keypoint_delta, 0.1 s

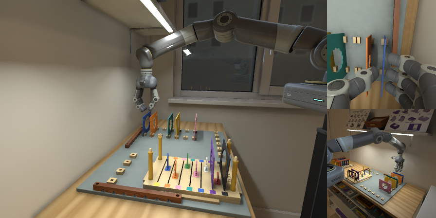R -89 197 962, 1 100 0, -98 1 21, 12, tips 0 -17 176, 30 18 178, 0 18 178, -30 18 178. Base. Camera 361, 0 21 98, 100 -1 0

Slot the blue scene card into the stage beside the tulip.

R497503505499501501499500501t500500500i500499499m500500500r500499499 B500500500
